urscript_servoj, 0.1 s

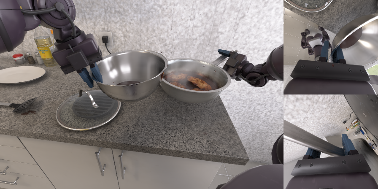R joints 58 116 -100 97 -90 -55 -37, 499 -704 1082, 100 2 4, 2 58 -81, 62. L joints 112 27 -76 86 -69 75 -120, 549 -162 1143, -11 -28 -96, -35 -89 30, 15. Torso joints 216. Camera 191 -54 1342, 65 -49 -58, -60 -80 0
servoj([1.0132, 2.0318, -1.7505, 1.6941, -1.5622, -0.9627, -0.6535]) # right
rq_move(88) # right
servoj([1.9513, 0.4721, -1.3282, 1.4993, -1.2014, 1.3004, -2.0972]) # left
rq_move(213) # left
set_torso([0.216])

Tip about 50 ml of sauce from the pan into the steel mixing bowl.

servoj([1.0196, 2.0241, -1.7185, 1.7708, -1.5545, -0.9479, -0.6403]) # right
rq_move(113) # right
servoj([1.9346, 0.4953, -1.3054, 1.4736, -1.1786, 1.3625, -2.2586]) # left
rq_move(255) # left
